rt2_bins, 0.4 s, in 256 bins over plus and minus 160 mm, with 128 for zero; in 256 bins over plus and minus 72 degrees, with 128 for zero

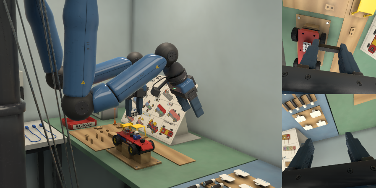R 439 -281 259, 50 -7 -87, 14 99 0, 68. L 446 87 157, 0 1 -100, 100 0 0, 43. Base. Camera -414 -1189 595, 56 80 -23, 82 -57 2

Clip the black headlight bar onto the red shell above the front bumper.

0 128 128 128 128 128 128 69 104 59 122 128 128 128 166 128 128 128
